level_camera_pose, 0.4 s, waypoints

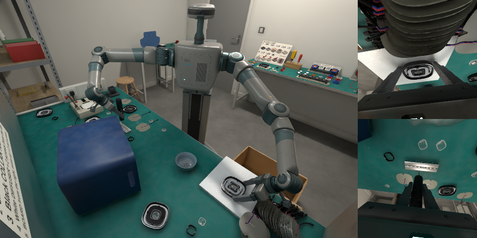R -396 697 1038, 40 84 37, -67 0 74, 34. L 330 792 514, -43 82 38, -67 0 -75, 109. Base. Camera 825, 1 57 82, 100 -2 0
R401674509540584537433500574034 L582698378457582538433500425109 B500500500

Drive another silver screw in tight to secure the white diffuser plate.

R401674509540584537433500574024 L583698378457582538434500425100 B500501500
